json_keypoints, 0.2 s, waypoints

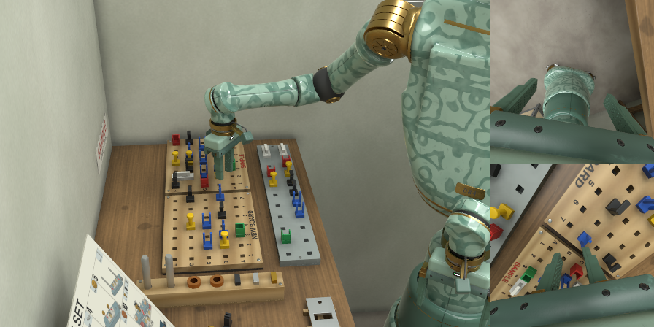R 144 -617 895, 0 0 -100, 100 0 0, 34. L 346 42 899, 0 0 -100, 0 -100 0, 110. Base. Camera 1315 165 1774, -73 -45 -52, -52 85 0
{"right": {"points": [143.8, -616.7, 1014.9, 116.9, -616.8, 894.9, 171.3, -616.5, 895.0]}, "left": {"points": [345.7, 42.3, 1019.4, 345.6, -22.7, 899.4, 345.5, 107.3, 899.5]}, "base": [0.0, 0.0, 0.000]}

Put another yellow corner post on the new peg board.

{"right": {"points": [101.0, -585.4, 1014.9, 75.7, -574.4, 895.0, 126.2, -594.5, 894.8]}, "left": {"points": [345.4, 42.6, 1020.2, 345.4, -22.3, 900.1, 345.3, 107.7, 900.2]}, "base": [0.0, -0.2, 0.001]}
